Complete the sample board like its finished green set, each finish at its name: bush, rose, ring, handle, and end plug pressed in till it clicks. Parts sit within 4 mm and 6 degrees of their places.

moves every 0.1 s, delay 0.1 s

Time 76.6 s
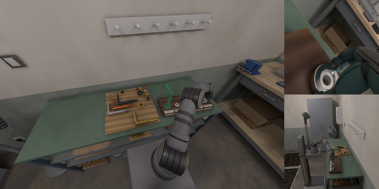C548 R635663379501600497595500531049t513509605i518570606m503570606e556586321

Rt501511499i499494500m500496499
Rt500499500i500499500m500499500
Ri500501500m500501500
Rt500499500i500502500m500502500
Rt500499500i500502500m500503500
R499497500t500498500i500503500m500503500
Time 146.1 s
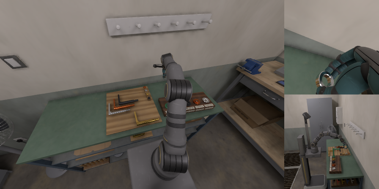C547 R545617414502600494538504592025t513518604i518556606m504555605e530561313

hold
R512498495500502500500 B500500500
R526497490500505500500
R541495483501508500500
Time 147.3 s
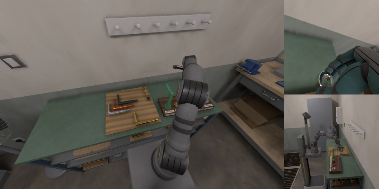C547 R581613397501600497559502581025t513518604i518556606m504555605e539555303

R564506473501513500500
R562516475501514500500t501516496
R559525477501514499500
R554536480501514499500
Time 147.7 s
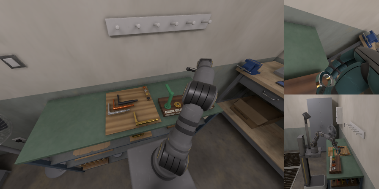C547 R602614388500600498570501571025t513518604i518556606m504555605e544556302

R550544482501513499500
R546550484501513500500
R543553486501512500500
R538553489501512500500
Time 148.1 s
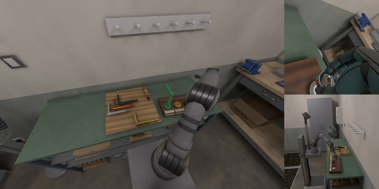C547 R620627381500600499580500559025t513518604i518556606m504556605e551562306

R532550490501510499500
R522543493501507499500
R513533496
R505521499
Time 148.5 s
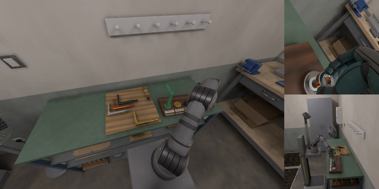C547 R631644378500600500587500549025t513518604i518556606m504556605e557570311

hold
hold
hold
hold
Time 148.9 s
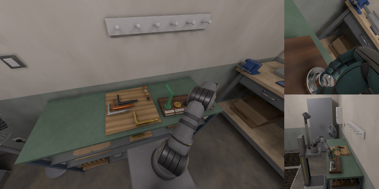C547 R632650377501600500588499548025t513518604i518556606m504556605e558573313

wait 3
R500498500
hold
hold
Rt503515496i499486495m500498499
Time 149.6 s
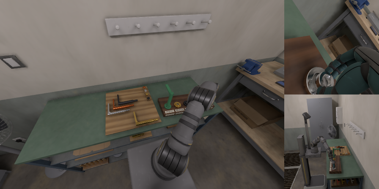C547 R632649377501600500588499548025t513518604i518556606m504556605e558572313

hold
hold
R501502501501500500500
R502504501502500500500
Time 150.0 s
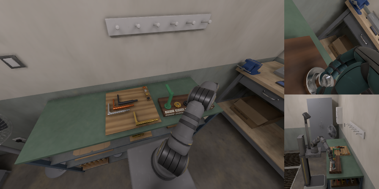C547 R633649377501600500588499548025t513518604i518556605m504555605e558572313

R503505502503500500500
R503505501503500500500
R502505501
R500505501
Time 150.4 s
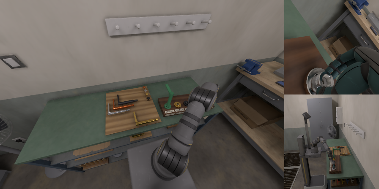C547 R634651378501600503588498548025t513518604i518556605m504555605e559573313

R499505501
R499504501
R500503500
hold
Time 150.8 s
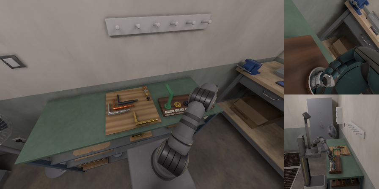C547 R634653378501600503588498548025t513518604i518556605m504555605e559574313

hold
hold
Rt500508499i500493498m500499500
R500500500t499500500i500499500m500500501
Rt500499500i500501500m500501500
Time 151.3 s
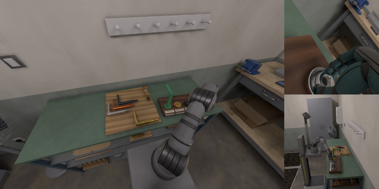C547 R634653378501600504588498548025t514518604i518556605m504555605e559574313

Rt500498500i500501500m500502500
Rt500498500i500502500m500503499
R499498500t500497500i500502500m500503500
R498489500t500492500i500510499m500509500
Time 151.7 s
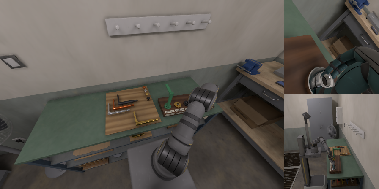C547 R634653378501600503588498548029t513516604i518558606m504557605e559574313

R496478499i500508499
R487470496500501501500t499497500i500506500
R475469492500502501500t499501500m500503500
R459474486499504501500
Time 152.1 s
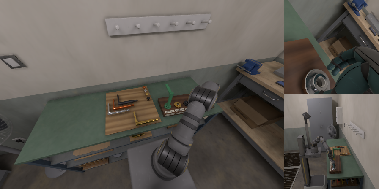C547 R632647377501600503588498548044t513510604i518567605m504566605e557571311

R447480481499504502500
R439484478498505502500
R437486477498506502500
R436487477498506502500e459472472
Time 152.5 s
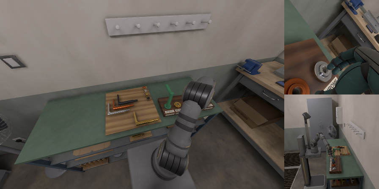C547 R617640372499600503590499544043t513511604i518567605m504567605e545559306

R436488477498506503500
R436488476498505503500
R435488476498505503500
R435487477498505502500
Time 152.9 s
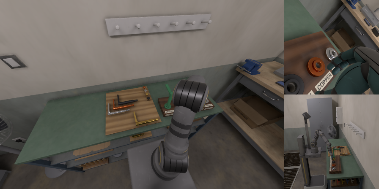C547 R596635365497600502592502538043t513511604i518567605m504567605e532551296

R436487477498506502500
R436486477498506502500
R437485477498505501500
R437484477498502499500
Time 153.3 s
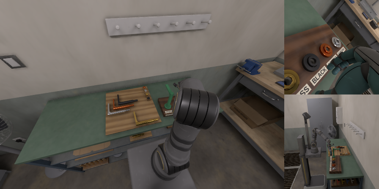C547 R574631357495600501594505533043t513511604i518567605m504567605e529545281

R437483477499500497500
R436482477499498496500
R436482477499498495500
R435485478499497495500
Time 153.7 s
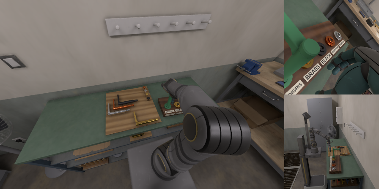C547 R553626349497600500595503531043t513511604i518567605m504567605e532544268

R434490480499497495500
R434499482499499496500
R434508484
R435517486499502499500
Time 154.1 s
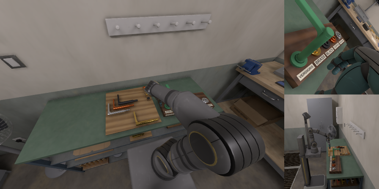C547 R532622342503600500594497534043t513511604i518567605m504567605e533545264

R437525489499504501500
R439532491499505502500
R441537492499505502500
R443539493499504502500
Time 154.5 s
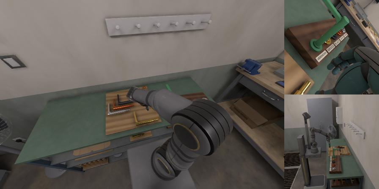C547 R511629338504600499595497531043t513511604i518567605m504567605e525544273

R445540493499504502500
R449541494499504502500
R457540495499504502500
R470537497
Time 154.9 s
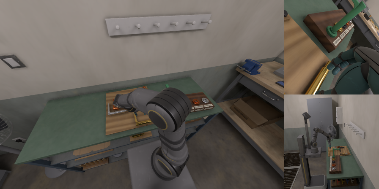C547 R492642336502600498597498526043t513511604i518567605m504567605e511548284

R484530498
R494520499
hold
R500503500
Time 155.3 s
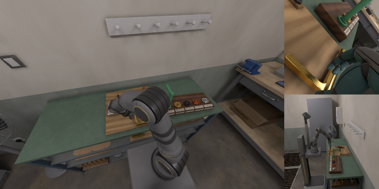C547 R485653335501600498597499523043t513511604i518567605m504567605e503553290

hold
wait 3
R502500501
hold
hold
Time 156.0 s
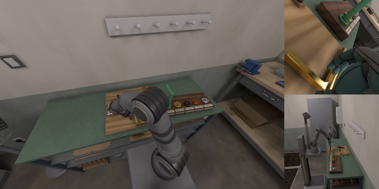C547 R484654335501600498597500524043t513511604i518567605m504567605e503553291

hold
hold
R503508501t500505500i500495500m500495500
R504516501
R504521501t500505500i500495500
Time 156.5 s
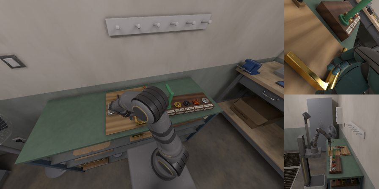C547 R485655335501600498597500524039t513513604i518565605m504565605e503553291

R503521501t500504500i500494500m500495500
R502516501t500504500i500495500
R502512501i500494500m499496500
Rt500504500i500494500m499496500
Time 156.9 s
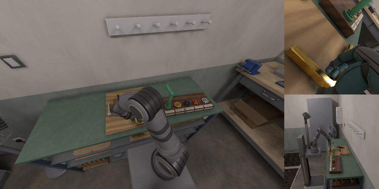C547 R486662335501600498597499523028t513518604i518558605m504559605e500556294

Rt500504500i500494500m500496500
Rt500504500i500494500m500495500
Rt500504500i500494500m500495500
Rt500504500i500494500m500495500
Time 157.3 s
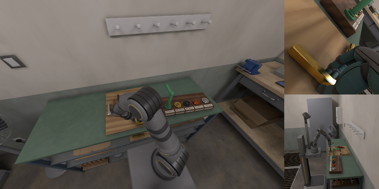C547 R486663335501600498597500524018t513522604i518551606m503554605e499556294

Rt500504500i500494500m500495500
Rt500504500i499499499m500495500
R500500500t500504500m500495500
Rt500501500i499496499m501500500
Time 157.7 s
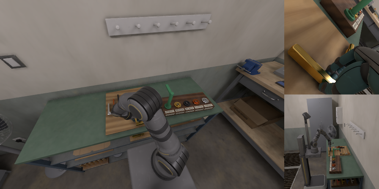C547 R486663335501600498597500524010t513526605i518549606m503549605e499556294

Rt501509497i499489497m500498498
Rt501517494i499484495m500495497
Rt502522491i499481492m500492496
hold
Rt502522491
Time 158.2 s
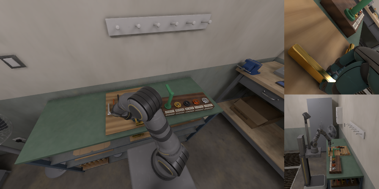C547 R486663335501600498597500524007t513528604i517547606m503548605e499556294

hold
hold
Rt504521491i500487495
hold
hold
Rt503521492
Rt502521492
Ri499489496
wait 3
R500496501499500503500
R499491501498500507500
R501486502498501511500
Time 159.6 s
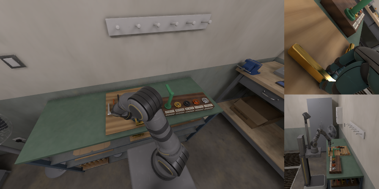C547 R486663335499600497597501524007t513528604i519548607m503548605e499556294

R503481504497502514500
R507475507496504517500
R510471511496506519500
R513469513496508520500
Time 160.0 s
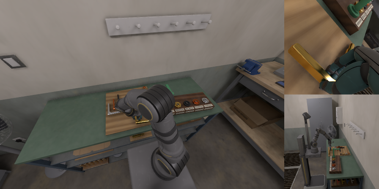C547 R486657336483598494596518520007t513528604i519548607m503549605e507552291

R515470515496509521500
R517471516497510522500
R519472517498510522500
R522473516498511521500
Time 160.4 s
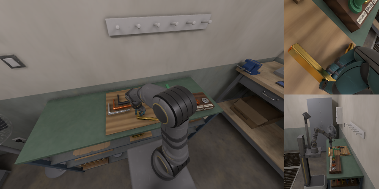C547 R490647341459591493591541509007t513528604i519548607m503549605e517547285

R524474515499511521500
R525476514500511521500
R527478512501511521500
R528479510501511521500
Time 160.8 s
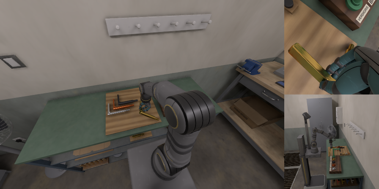C547 R497639346438579499579562498007t514529604i519548607m503549605e523545280

R529479508501510521500
R530477505502507522500
R531474501503503523500
R532470498503501524500
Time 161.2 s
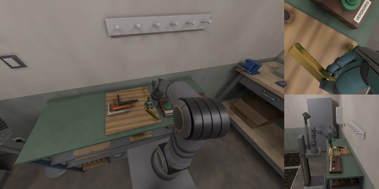C547 R506631348421561508561579492007t514529604i519549607m503549605e527545275

R533467497503499524500
R533463497503498524500
R533460497503497524500
R534456496502496523500t505516493i498488496m501487494
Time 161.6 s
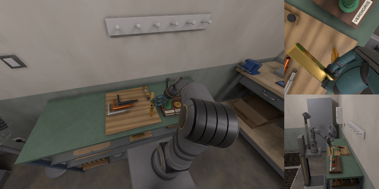C547 R516620347408537509537593495007t512533603i519551607m503554607e530544273

R533456496502495523500t506515494
R531458497502495521500t507515494m500487494
R528462497501495519500i499487496
R527470494500496515500
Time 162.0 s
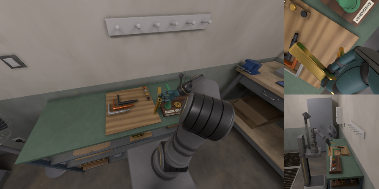C547 R526605346401513505513599499007t514533603i518552607m503553607e531545277

R525479491499496510500t504515494m501489495
R522488489499497505500
R518494490499497502500
R511498493
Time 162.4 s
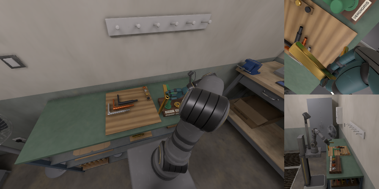C547 R534598343400502501502600499007t515532603i519552607m504552606e533546282

hold
hold
R500499500
hold
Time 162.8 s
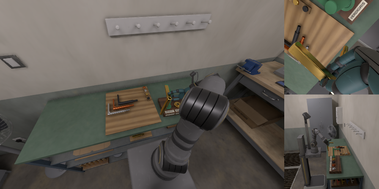C547 R536598341400502499502600499007t515532603i519552607m504552606e534546283

hold
hold
R500499500
hold
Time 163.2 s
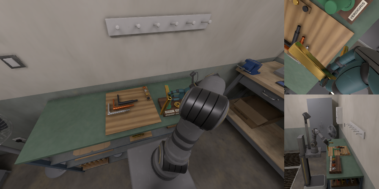C547 R536598341400502499502600499007t515532603i519552607m504552606e534546283

hold
R499499500 B500496500
B500484500
B500468500
B500455499
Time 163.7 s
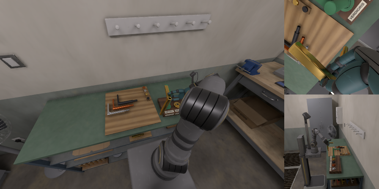C547 R537598341400502499502600499007t515532603i519552607m504552606e536546284

B500448499
B500448500
R499499500 B500453500
B500464500
